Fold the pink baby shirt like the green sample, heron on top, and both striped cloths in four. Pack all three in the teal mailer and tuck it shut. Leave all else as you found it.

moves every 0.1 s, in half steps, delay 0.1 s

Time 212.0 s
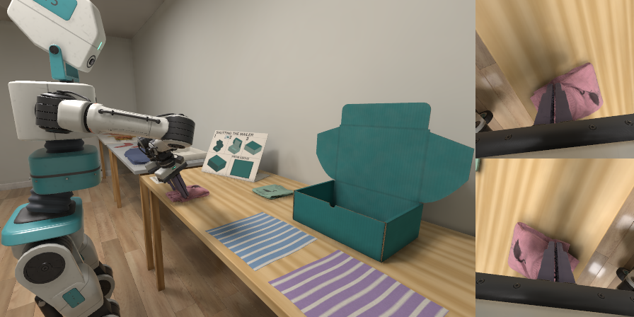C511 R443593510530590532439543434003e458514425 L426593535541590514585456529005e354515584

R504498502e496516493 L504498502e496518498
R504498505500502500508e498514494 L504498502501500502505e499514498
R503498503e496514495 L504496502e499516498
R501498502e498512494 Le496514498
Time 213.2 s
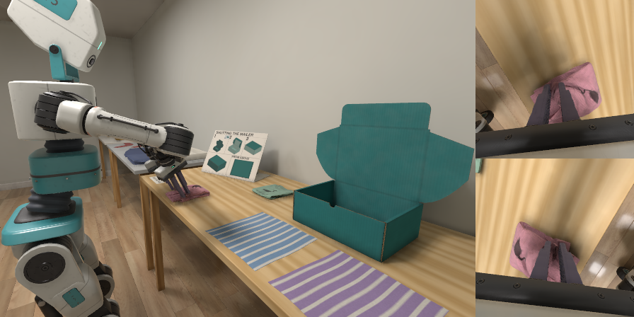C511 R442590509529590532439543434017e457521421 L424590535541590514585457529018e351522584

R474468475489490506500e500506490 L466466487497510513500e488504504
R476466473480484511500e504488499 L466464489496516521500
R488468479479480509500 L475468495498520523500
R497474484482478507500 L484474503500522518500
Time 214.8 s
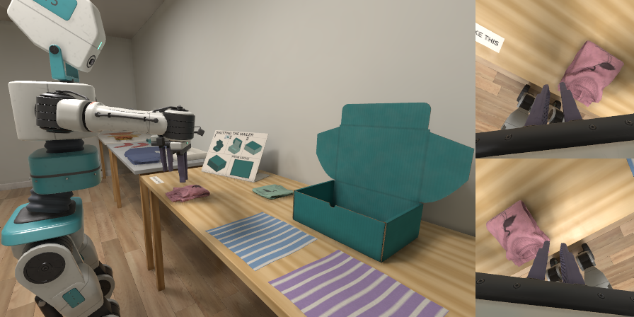C511 R445571499501600505494505400022e459508422 L417571541504600500594496465022e353509586

R539494507494466499500 L525494531499532506500
R542496510496468498507 L529496533501532504508
R533498509497476500500 L524498527501524502500
R522498505500486500500 L514498517502514499500
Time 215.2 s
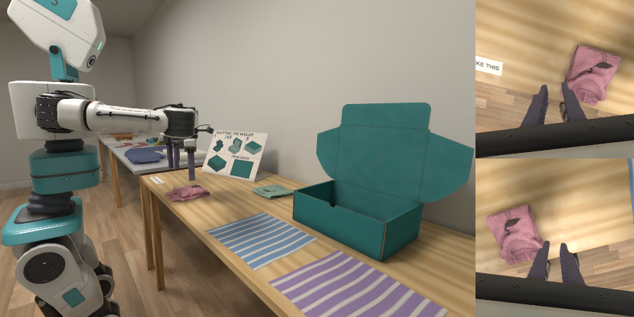C511 R454570500500600501520501402028e459506425 L423570548500600499582500443030e357507584

R511498504500494500500 L506500508502508499500
hold
hold
L500500500
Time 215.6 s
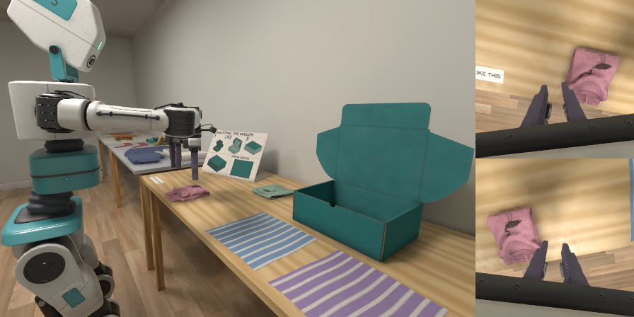C511 R455570501499600501523501403029e459506425 L424570549500600500580500440030e357507584

hold
hold
R497504515500494500500
R494508533499488498500
R492516556499480498500
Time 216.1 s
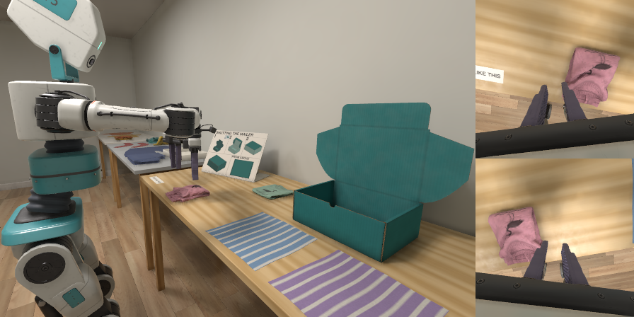C511 R455571504500600500527500404029e458506429 L424570549500600500580500440030e357507584

R490524573500474500495
R488532577500474500500
R490538573502476499500
R495546566502478499500
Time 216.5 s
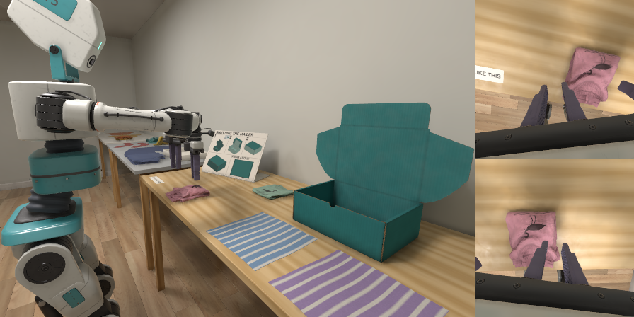C511 R453577520500600499545500411024e453509446 L424570549500600500580500440030e357507584

R496552558502482499500
R497546544502486499500
R499532527502492499500
R500516513
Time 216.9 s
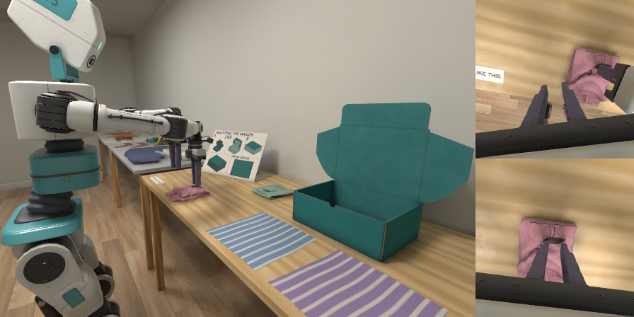C511 R452587530500600499554500416024e446513456 L424570549500600500580500440030e357507584

hold
hold
hold
R500502500
R500504500
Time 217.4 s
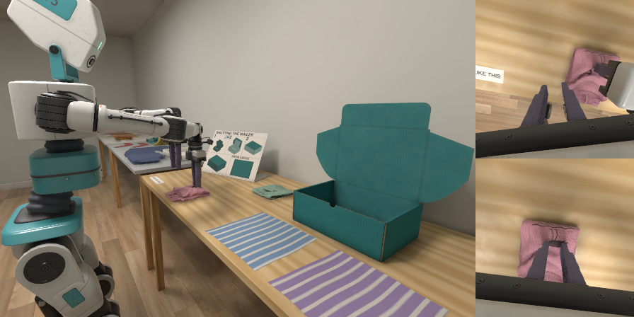C511 R452587531500600500554500416024e446513456 L424570549500600500580500440030e357507584

R500506500
R501508502
R501510502500498500500
R500512500
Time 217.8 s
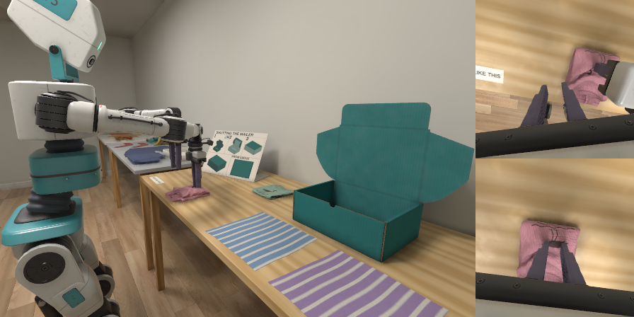C511 R453589531500600500554500416024e446514456 L424570549500600500580500440030e357507584

R500512500
R500510500
R500510500
R500512500
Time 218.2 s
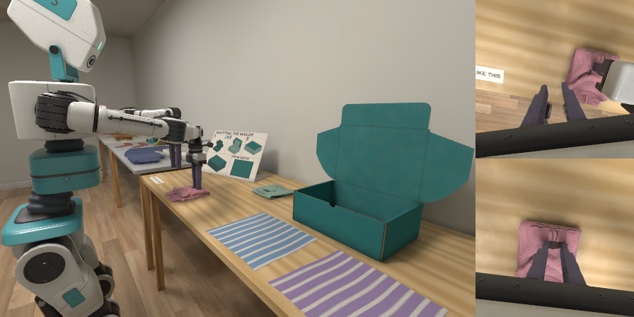C511 R452591531500600500555500416024e446515457 L424570549500600500580500440030e357507584

R500512500
R500510500
R500510500
R500512500
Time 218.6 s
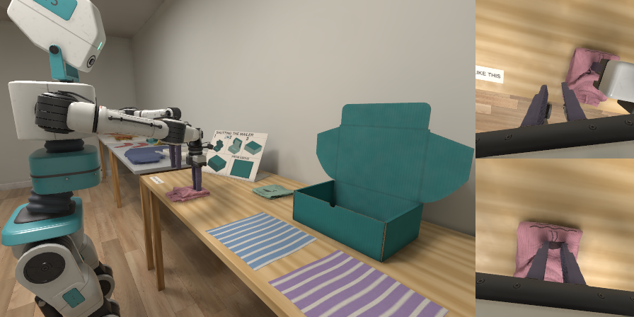C511 R453594531500600500555500416024e445516457 L424570549500600500580500440030e357507584

R500512500
R502512499
R502514499
R500514500
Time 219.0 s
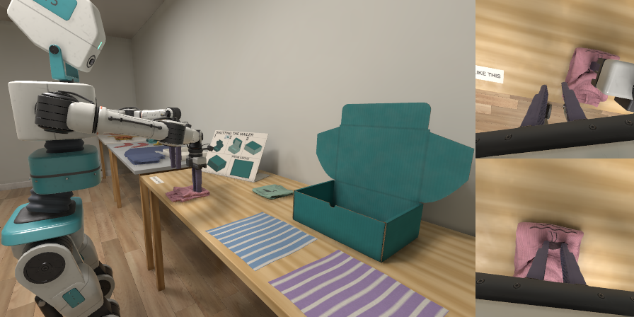C511 R453596531500600500555500416024e445517457 L424570549500600500580500440030e357507584

R500518500500500500500
R500502500
R502500499
hold
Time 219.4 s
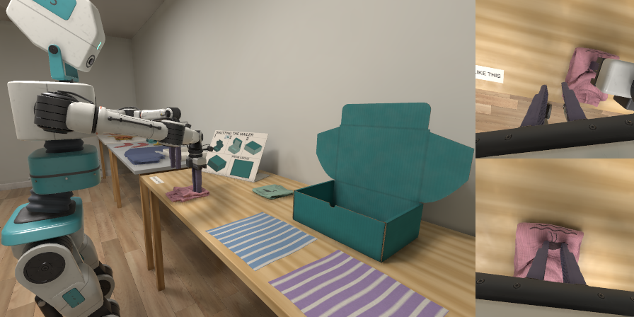C511 R453596531500600500555500416024e445517457 L424570549500600500580500440030e357507584

hold
hold
hold
R500492497
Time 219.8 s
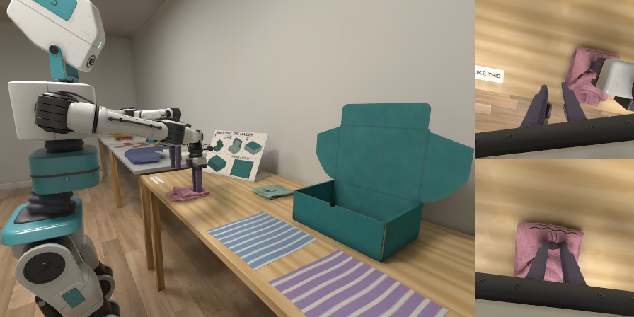C511 R453596531500600500555500416024e445517457 L424570549500600500580500440030e357507584

R499478496500502500500
R500458487500506500500
R499442480500510500500
R502440470500514500500
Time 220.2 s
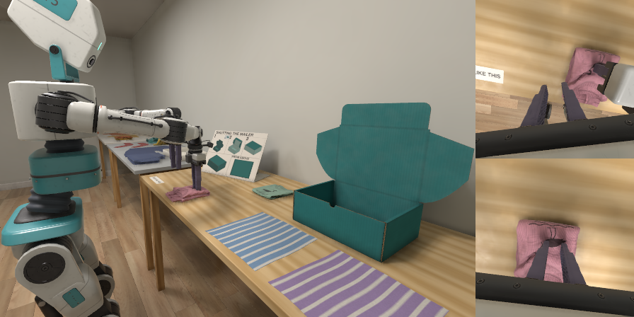C511 R452589529500600500552500415024e447515455 L424570549500600500580500440030e357507584

R502450462498516501500
R506456451498518501500
R510460440498522501500
R514466429500526500500
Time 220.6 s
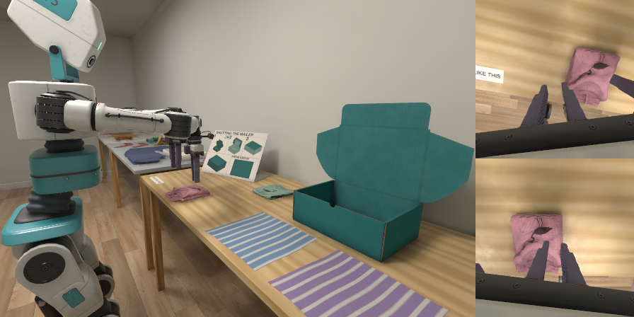C511 R454577518500600500538500408024e454509442 L424570549500600500580500440030e357507584

R515474426498526501505
R512484441498520501500
R508492462498514501500
R505498481
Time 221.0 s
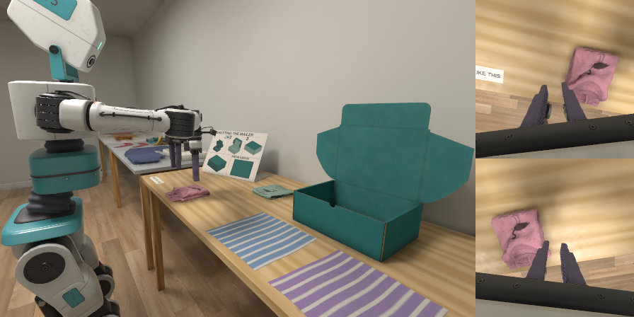C511 R456573505500600500523500403030e458507429 L424570549500600500580500440030e357507584

hold
R500502500500500500500
hold
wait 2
R497500500500504500500 L502500499500496500500
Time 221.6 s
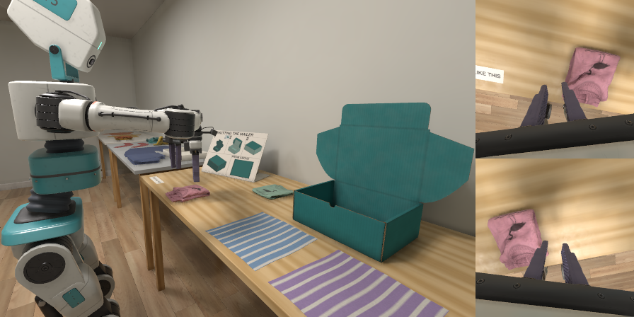C511 R456573504500600500523500403029e458507429 L424570549500600500580500440030e357507584

R497500500501510502500 L500502497499490498500
R494502499504518502500 L499504493497480497500
R489504499506526501500 L500508490498470494500
R487504500506528501500 L500510487498468494500
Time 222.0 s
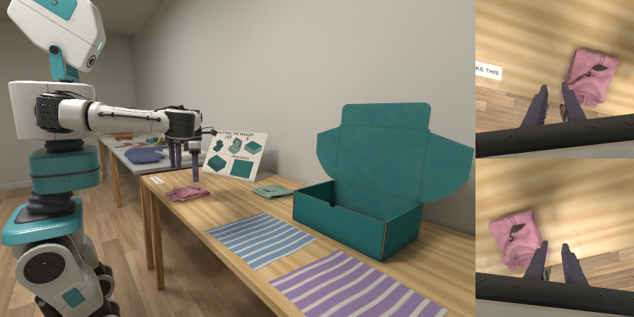C511 R455573504500600502512502401029e459508427 L424571548502600499586498449030e356508584

R487506500506528501500 L501510486496468495500
R486508501504530502500 L501512486497468497500
R484510503504530502500 L500514487497470497500
R483510504504530502500 L501514486496470495500
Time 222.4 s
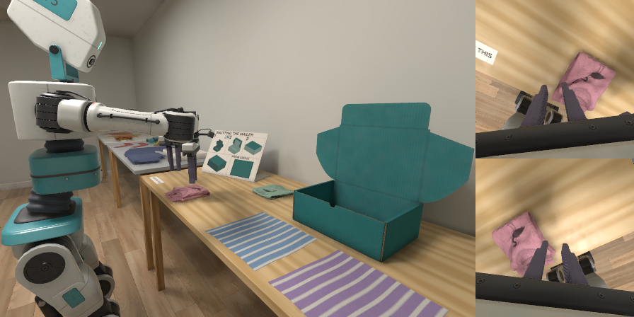C511 R452575504500600506489506401029e459510425 L424573545506600498596494472030e355511584

R483512504504530502504 L500516484495470497504
R483512504504528502500 L500518484496470498500
R484514503504530502500 L500518484497470497500
R481514502504530502500 L499518483497470497500
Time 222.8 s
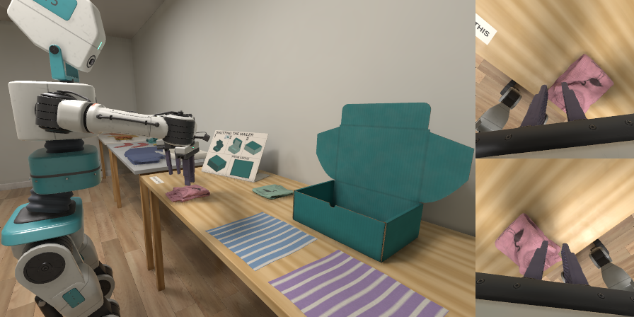C511 R448577505501600509467509406034e458513424 L424577541509600497599491496030e355514584

R480516504504530502500 L500520484497472497500
R479520506504530502500 L502522483497472497500
R476526509504530502500 L500526482496472498500
R475528510504530502500 L501528479496472498500
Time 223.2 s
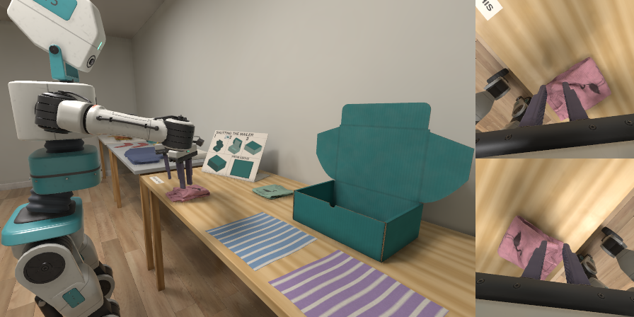C511 R444581506502599512446511417033e457517425 L424582538512599497598489518034e355517583

R475528510503530503500 L501528479497474497500
R481522508503522503500 L501522486497482497500
R488516504501514502500 L499514493499488498500
L500506497
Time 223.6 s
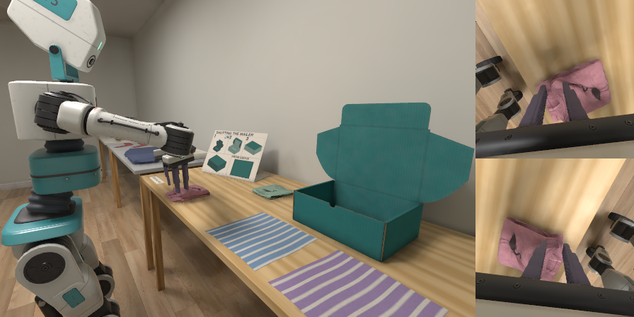C511 R439587508503599514431512429033e456520426 L424587534514599497593488535034e355521582

hold
R500500500 L500500500
hold
hold
R500504500 L501504502
